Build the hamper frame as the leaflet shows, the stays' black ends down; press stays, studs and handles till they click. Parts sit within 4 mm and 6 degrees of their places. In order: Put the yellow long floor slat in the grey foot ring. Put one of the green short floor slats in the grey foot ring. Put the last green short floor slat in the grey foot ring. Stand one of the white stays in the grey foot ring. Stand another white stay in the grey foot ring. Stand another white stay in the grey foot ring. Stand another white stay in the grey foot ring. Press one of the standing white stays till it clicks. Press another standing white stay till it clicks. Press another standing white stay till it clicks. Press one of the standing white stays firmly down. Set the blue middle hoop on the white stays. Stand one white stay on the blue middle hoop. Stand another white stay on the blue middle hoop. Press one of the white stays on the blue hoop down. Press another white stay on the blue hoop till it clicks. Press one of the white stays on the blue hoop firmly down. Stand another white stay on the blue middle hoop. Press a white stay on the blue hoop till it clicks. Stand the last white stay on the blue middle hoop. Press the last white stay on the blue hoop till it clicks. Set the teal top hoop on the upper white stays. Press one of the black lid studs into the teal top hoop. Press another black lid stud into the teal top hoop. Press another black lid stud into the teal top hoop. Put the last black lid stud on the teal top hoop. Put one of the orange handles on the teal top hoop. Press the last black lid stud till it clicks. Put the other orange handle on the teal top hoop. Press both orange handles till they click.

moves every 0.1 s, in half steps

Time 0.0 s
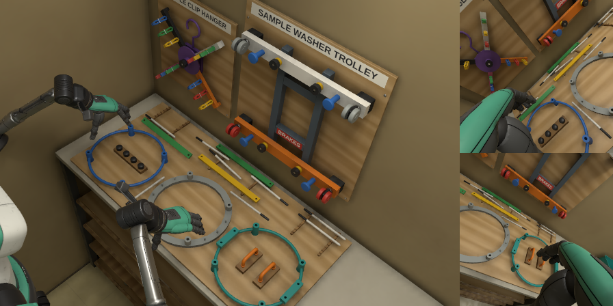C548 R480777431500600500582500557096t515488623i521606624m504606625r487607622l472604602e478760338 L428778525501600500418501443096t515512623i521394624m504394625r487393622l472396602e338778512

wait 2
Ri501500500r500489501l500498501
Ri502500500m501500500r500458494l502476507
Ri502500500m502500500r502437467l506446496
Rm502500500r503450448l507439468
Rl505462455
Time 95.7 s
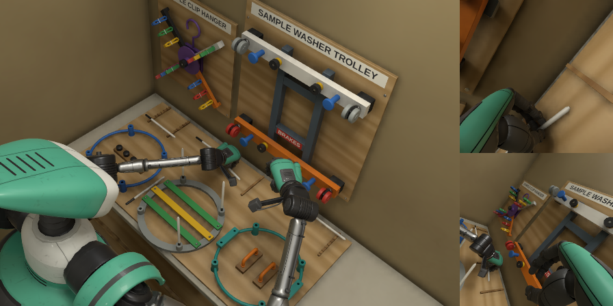C548 R545762467494587549489451587017t515531624i523562625m506563625r490540566l479539559e527774356 L522840542494594533425517436001t514463624i523446626m506446625r490460559l479461554e422793497

hold
R498500501t500499500i500501500m500501500 L498500501r500499498l500499498
R493506508500502500500t500497500i500504500m500503500 L498484501
R486512514500504500500 L492466503498500501500
R479516522500506500500 L461460512488498501500r499499499l500499499
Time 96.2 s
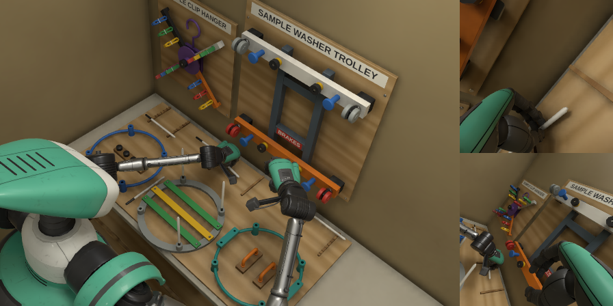C548 R543763468495587549491451587022t515529624i523566625m506565625r490540566l479539559e527774356 L521837543494595532425517436000t513462624i523447626m506447624r491459557l479459551e421793498

R473518527500508500500t500499500 L426466522477498503500
R466524532500510500500 L401472529467496503500
R463528537500510497500 L389472531461494502500r500498499
R464530538502510499500 L385472529457492501500e417500540
R466528537500510500500e501508514 L385468525454492500500
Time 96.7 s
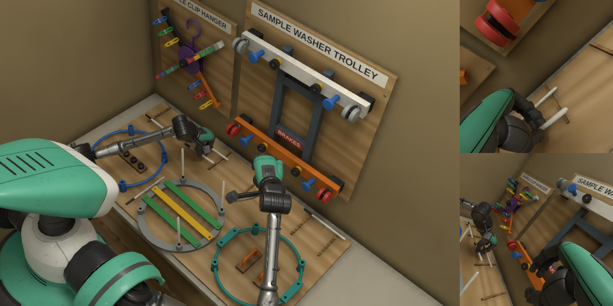C548 R535770477500587549498451587023t515528624i523566625m506566625r490540566l479539559e527777358 L496829549491600502429495430000t513462624i523447626m506447624r490457556l478459551e401795508

R464530538500510500500 L387462518450490498500
R464528538502510499500 L389456511448486495500
R464530538500510500500 L396452500447484491500
R463528537500510500500 L408444486447482488500
R464530538500510500500 L424440468448482482500
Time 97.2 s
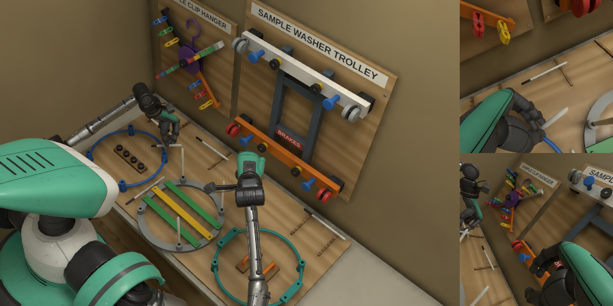C548 R525778488504587549506451587023t515528624i523566625m506566625r490540566l479539559e526781366 L468818549501590456437467430000t513462624i523447626m506447624r490457556l478459551e382794512

R464530538500508500500 L439438451450482475500
R463528537498508501500 L456440431457482468500
R466526534498508501500 L469444412462484461500
R471522531499508498500 L477456399468488456500
R476520524499508498500 L480466391472492451500
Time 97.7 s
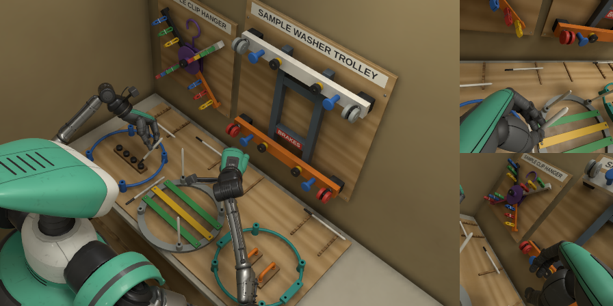C548 R516786498507588547513452587023t515528624i523566625m506566625r490540566l479539559e524788377 L458802528534562430435462434000t513462624i523447626m506447624r490457556l478459551e365805502

R481514518 L479480386476498447500
R487510513500502500500 L475496387482502445500
L466516392485506446500e471566337
R498500501 L460530404488508449500
L471540437492506463500
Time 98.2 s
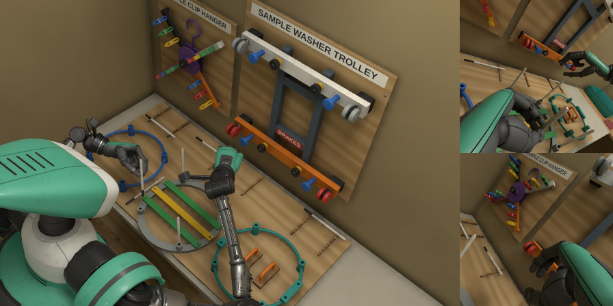C548 R513788501508588547516452587023t515528624i523566625m506566625r490540566l479539559e523790380 L450801499555528422421488440000t513462624i523447626m506447624r490457556l478459551e354822464

L484542470495502481500
L493528491
L497510500499502498500
hold
hold
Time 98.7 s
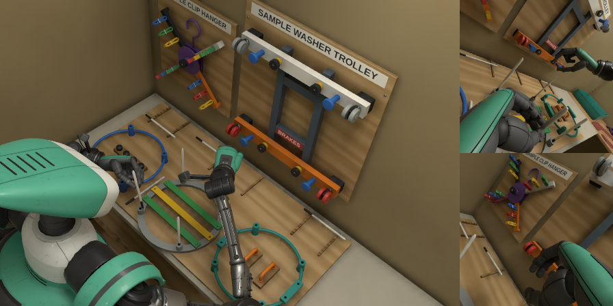C548 R513788501508588547515452587023t515528624i523566625m506566625r490540566l479539559e523790380 L448807495556521420419494441000t513462624i523447626m506447624r490457556l478459551e354823455

hold
hold
Rt504501500i501504501m500501500
Rt528514497i502523501m501512503r500499505l500500501
Rt547533485i503552491m501545502r498509534l500499513
Rt545550469i502559480m499564493r494551554l492521540
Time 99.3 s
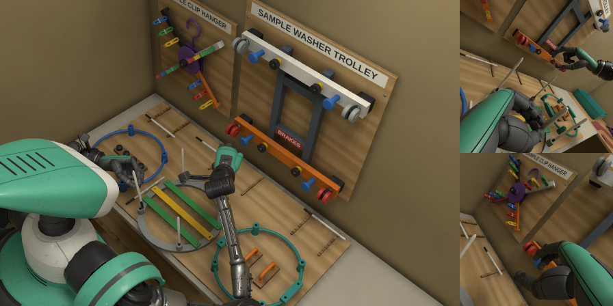C548 R513788501508588547515452587037t554548617i526604623m507596630r490542589l479537568e523790380 L448807495556521420419494441000t513462624i523447626m506447624r490457556l478459551e354823455

Rt519557458i501550472m498568475r493595531l483563538
Rt495546463r495588500l478580510
Rl487560486
Rt492509493i500504496m499507493l497526483
Rt494503500i500502498r499509491l502508492
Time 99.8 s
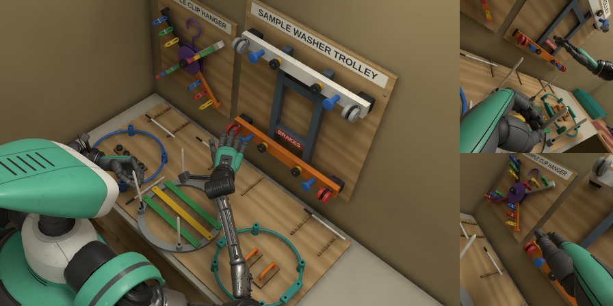C548 R513788501508588547515452586030t559602575i527642598m505651604r483638604l459620588e523790380 L448807495556521420419494441000t513462624i523447626m506447624r490457556l478459551e354823455

R500492500 Lt505480492
R500476500
R500468500t499501499
R499470498
R499500498t501500499
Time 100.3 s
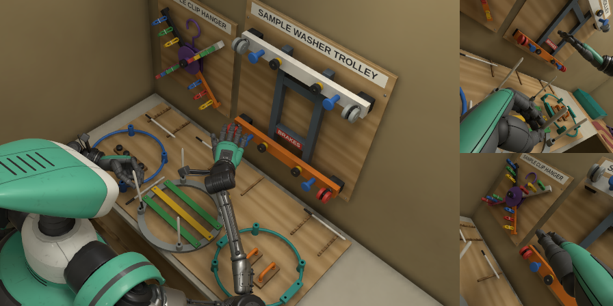C548 R513782501508588547515452586029t556604575i527643597m504653602r482644598l460622585e523788382 L448807495556521420419494441000t513462624i523447626m506447624r490457556l478459551e354823455

R499548498
R500584500t500500499
R502592499
R502580499
R500560500e490516485
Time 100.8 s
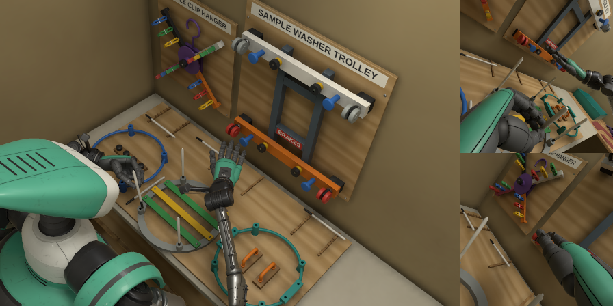C548 R513802500508588547515452586029t556604574i527643597m504653602r482644598l460622585e520795377 L448807495556521420419494441000t513462624i523447626m506447624r490457556l478459551e354823455

R500544500
R500538500t500500501
R500536500
R500536500
R500526500
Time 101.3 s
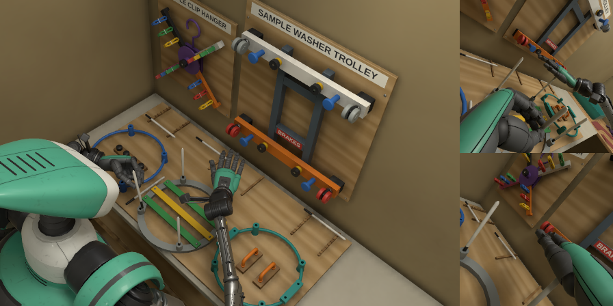C548 R513813500508588547516452587030t556604575i527643597m504653602r482644598l460622585e517798374 L448807495556521420419494441000t513462624i523447626m506447624r490457556l478459551e354823455

R499512498
hold
Rt501500500
hold
Rt501500500 L502502499502500503500
Rt499500500 L502504499507500509500
